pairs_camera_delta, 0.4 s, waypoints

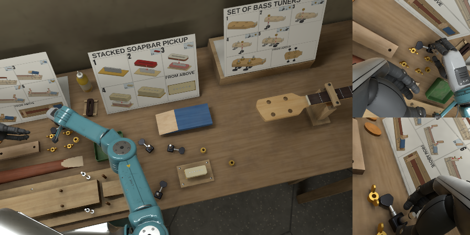R -486 25 1313, 0 37 93, -79 -57 23, 28, tips 15 25 124, 24 69 125, 6 68 125. L -558 56 1132, 99 6 10, 12 -36 -93, 24, tips 15 -27 124, 24 -66 125, 6 -66 125. Base. Camera 1273, 0 -36 -93

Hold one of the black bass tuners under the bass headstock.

R: position x=+0 y=+0 z=-1 rotation rx=+0.4 ry=+0.1 rz=+0.5 grip=-10 thumb thumb_x=+0 thumb_y=+5 thumb_z=+0 index index_x=+0 index_y=-4 index_z=+0 middle middle_x=+0 middle_y=-5 middle_z=+0 | L: position x=+0 y=+0 z=+0 grip=+1 thumb thumb_x=+0 thumb_y=+1 thumb_z=+0 index index_x=+0 index_y=+0 index_z=+0 middle middle_x=+0 middle_y=+0 middle_z=+0 | base forward=-1 left=+0 turn_left=+0.0
